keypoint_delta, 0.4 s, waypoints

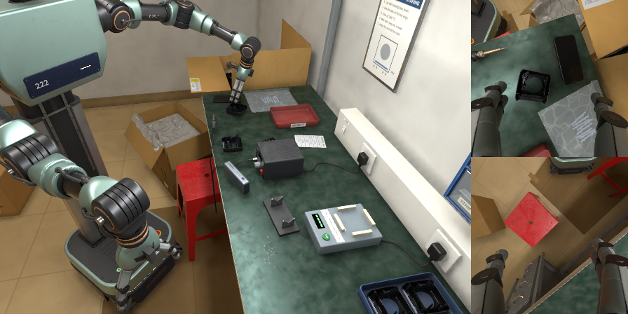R -195 616 336, 0 100 0, 57 0 82, 126, tips 0 -75 146, 12 74 147, -12 74 147. L 10 659 1296, -21 93 28, 30 -21 93, 126, tips 0 75 145, 12 -74 147, -12 -74 147. Camera 773, -1 64 77, 100 1 0

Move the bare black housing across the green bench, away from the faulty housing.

R500500500500500500500500500 L511488492515538456476476465t500500500i500500500m500500500
